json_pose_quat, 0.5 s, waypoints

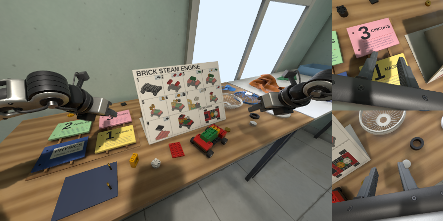R 560 -326 866, 63 9 -77, 14 -99 0, 41. L 452 275 871, 64 -3 -77, -4 -100 0, 41. Base. Camera 128 10 1130, 82 9 -57, 11 -99 0
{"right": {"position": [0.560, -0.326, 0.866], "rotation": [0.023, -0.938, -0.067, -0.339], "gripper": 0.041}, "left": {"position": [0.452, 0.275, 0.871], "rotation": [0.008, 0.940, -0.016, 0.340], "gripper": 0.041}, "base": [0.000, 0.000, 0.000]}

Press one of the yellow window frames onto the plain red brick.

{"left": {"position": [0.527, 0.458, 0.857], "rotation": [-0.062, 0.924, 0.161, 0.343]}}
